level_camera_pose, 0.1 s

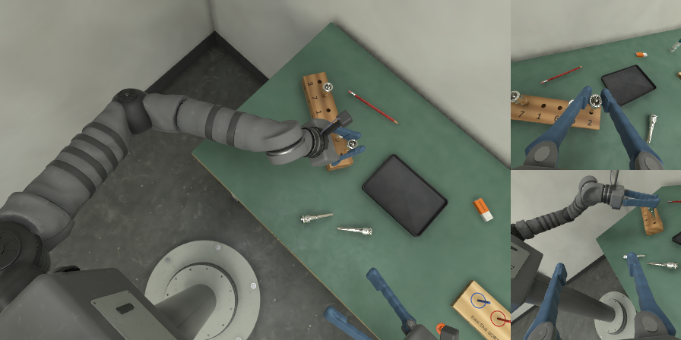R 198 754 -76, -63 33 70, 76 43 48, 124. L 249 842 267, 76 62 19, 23 0 -97, 18. Camera 983, 0 97 23, 100 0 0
R550688231437533570576543548124 L562710317576562519523500403018

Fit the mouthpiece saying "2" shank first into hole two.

L562711317576562519523500403000
